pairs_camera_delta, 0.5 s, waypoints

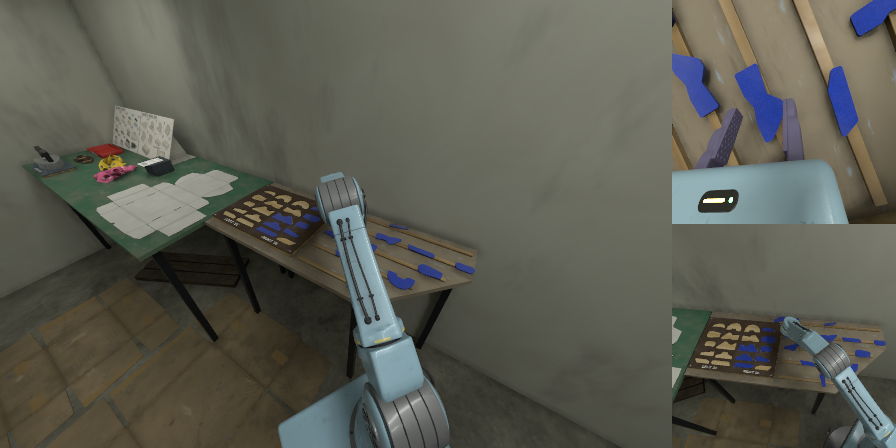R 76 60 850, 45 89 11, -71 43 -56, 50. Head -26 38. Camera 620, 0 -79 -62

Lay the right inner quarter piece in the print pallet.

position x=+1 y=+19 z=+16 rotation rx=+0.1 ry=+0.1 rz=+0.0
